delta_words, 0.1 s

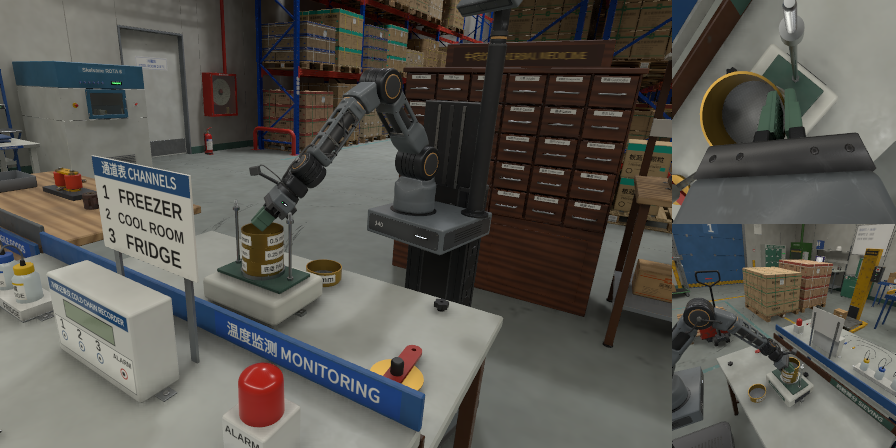R -191 344 1051, -67 73 -17, -25 -1 97, 7. Base. Camera 546, 1 31 95, 100 -3 0

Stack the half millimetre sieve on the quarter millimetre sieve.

R right 0 tipaway 0 open 23 B500500500
